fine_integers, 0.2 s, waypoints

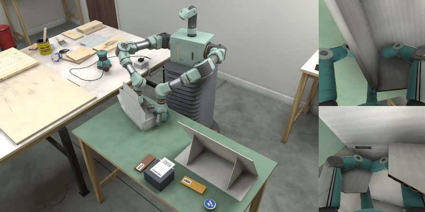R 580 -149 4, 29 -7 -95, -45 87 -20, 4, tips 0 -7 128, 1 4 127, -13 -14 132. L 577 61 16, 16 0 -99, -23 -97 -4, 33, tips 0 28 133, 21 -12 132, -18 -10 132. Base. Camera 1721 837 1236, -65 -44 -62, -53 85 -4
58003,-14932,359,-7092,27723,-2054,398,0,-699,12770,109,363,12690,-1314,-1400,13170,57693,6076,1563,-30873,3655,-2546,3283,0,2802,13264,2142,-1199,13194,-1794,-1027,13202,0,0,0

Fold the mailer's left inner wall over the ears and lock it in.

57729,-14978,-963,-7365,27774,-2081,1205,0,442,11988,-1078,-637,11347,2240,-1316,10389,59629,5487,1628,-30738,5552,-2659,1869,0,2402,13264,2142,-1199,13294,-2094,-1227,13302,3,12,3
